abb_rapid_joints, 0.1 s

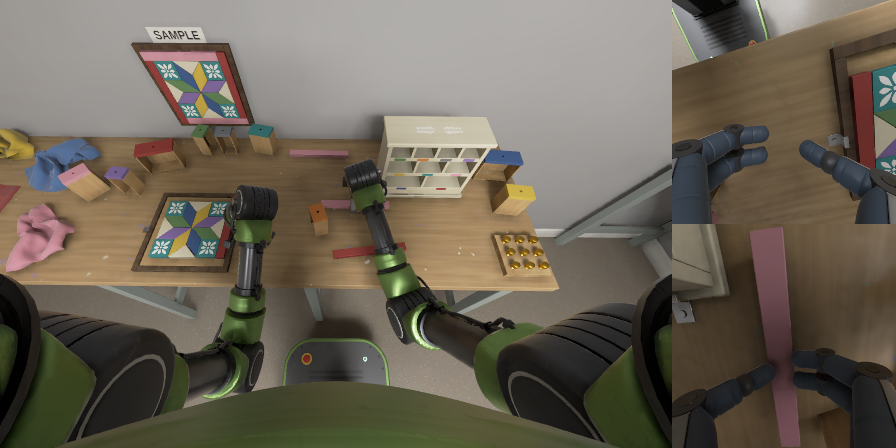R joints -20 15 99 -14 -76 -161, 590 -66 30, 0 -1 -100, -100 1 0, 15, tips 0 -17 129, 12 15 131, -12 15 131. L joints -9 -1 127 -42 -109 -123, 437 237 75, 1 1 -100, 37 93 1, 29, tips 0 23 129, 12 -23 131, -12 -23 131. Torso joints 598. Base. Head 0 60. Camera 100 0 747, 50 0 -87, 0 -100 0
T_ROB_R: MoveAbsJ [-19.8,15.5,98.8,-13.6,-76.4,-161.0], vmax, fine, tool0;
T_ROB_R: g_MoveTo 15.0;
T_ROB_R: Set_thumb [0.0,-16.9,129.2];
T_ROB_R: Set_index [11.5,15.2,130.9];
T_ROB_R: Set_middle [-11.5,15.4,130.6];
T_ROB_L: MoveAbsJ [-8.9,-0.6,127.2,-42.3,-109.5,-123.5], vmax, fine, tool0;
T_ROB_L: g_MoveTo 28.9;
T_ROB_L: Set_thumb [0.0,23.4,129.2];
T_ROB_L: Set_index [11.5,-22.7,131.1];
T_ROB_L: Set_middle [-11.5,-22.6,130.5];
Set_torso [597.7];
Set_base [0.0,0.0,0.0];
Set_head [0.0,59.9];

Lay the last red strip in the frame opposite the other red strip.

T_ROB_R: MoveAbsJ [-19.8,17.6,102.6,-13.4,-82.1,-162.4], vmax, fine, tool0;
T_ROB_R: g_MoveTo 0.4;
T_ROB_R: Set_thumb [0.0,-11.8,126.6];
T_ROB_R: Set_index [11.5,10.5,128.7];
T_ROB_R: Set_middle [-11.5,11.0,128.6];
T_ROB_L: MoveAbsJ [-18.0,-3.5,130.7,-41.1,-109.3,-125.3], vmax, fine, tool0;
T_ROB_L: g_MoveTo 28.7;
T_ROB_L: Set_thumb [0.0,22.8,129.2];
T_ROB_L: Set_index [11.5,-22.2,131.1];
T_ROB_L: Set_middle [-11.5,-22.7,130.4];
Set_base [-0.1,0.0,0.0];
Set_head [0.2,59.9];
